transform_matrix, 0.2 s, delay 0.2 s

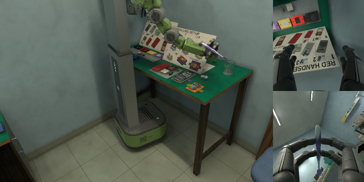R 232 -614 1115, -65 -57 50, -65 8 -75, 9, tips 18 -13 130, 18 12 130, -18 11 130, -18 -12 131. L 353 428 1087, 0 0 -100, 1 100 0, 126, tips 18 74 147, 18 -74 147, -18 -74 147, -18 74 147. Base. Camera -604 -1481 1585, 31 78 -54, 90 -42 -8
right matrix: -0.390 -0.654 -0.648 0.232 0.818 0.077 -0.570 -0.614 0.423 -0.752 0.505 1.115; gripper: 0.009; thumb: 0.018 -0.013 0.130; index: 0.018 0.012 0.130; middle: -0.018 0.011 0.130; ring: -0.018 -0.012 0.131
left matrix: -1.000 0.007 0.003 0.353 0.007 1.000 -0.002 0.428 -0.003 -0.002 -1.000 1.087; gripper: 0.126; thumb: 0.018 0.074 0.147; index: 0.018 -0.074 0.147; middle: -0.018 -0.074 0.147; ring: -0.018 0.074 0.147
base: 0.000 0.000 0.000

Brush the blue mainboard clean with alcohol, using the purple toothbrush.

right matrix: -0.410 -0.280 -0.868 0.187 0.625 0.607 -0.491 -0.619 0.664 -0.744 -0.074 1.060; gripper: 0.000; thumb: 0.018 -0.006 0.125; index: 0.018 0.003 0.126; middle: -0.018 0.005 0.128; ring: -0.018 -0.002 0.124
